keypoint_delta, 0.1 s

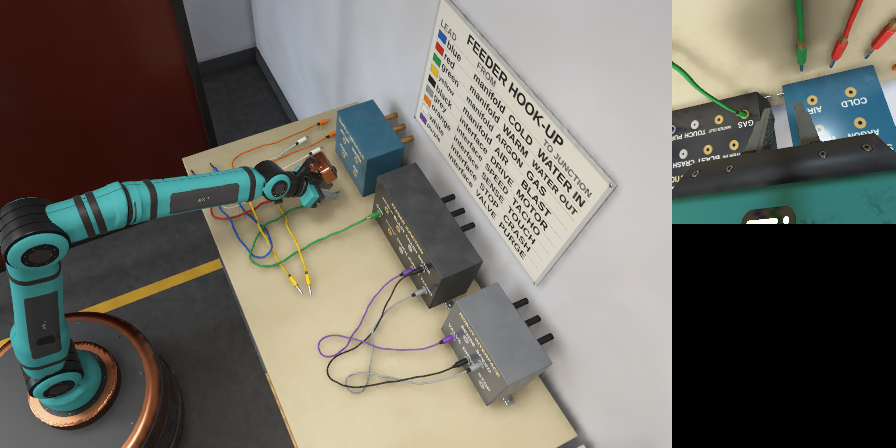R 18 1263 898, 70 64 32, -42 0 91, 29. Camera 1352, 2 85 53, 100 -3 0

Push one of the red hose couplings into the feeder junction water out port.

R438510551500501501499500501
